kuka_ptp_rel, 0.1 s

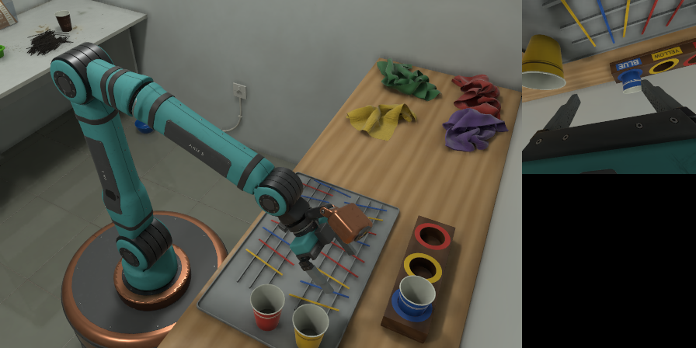R joints -22 -10 118 -2 26 3, 655 233 145, 67 25 -70, -35 94 0, 110. Camera 1030 -277 977, -59 46 -67, 61 79 0

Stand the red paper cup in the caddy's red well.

PTP_REL {A1 -0.64, A2 -1.98, A3 1.94, A4 -7.36, A5 0.81, A6 9.39}
